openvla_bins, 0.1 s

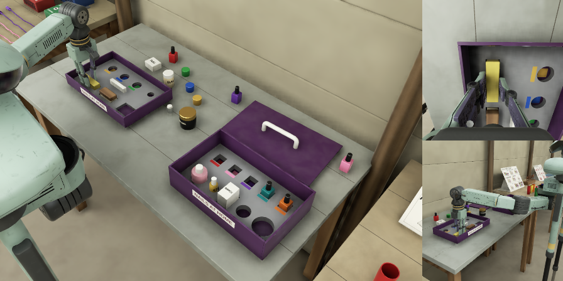R -436 -223 1429, -2 70 71, 69 -51 52, 24. Base. Camera 914, 1 -70 -71

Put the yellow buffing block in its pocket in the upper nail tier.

128 128 128 128 128 128 73 128 128 128
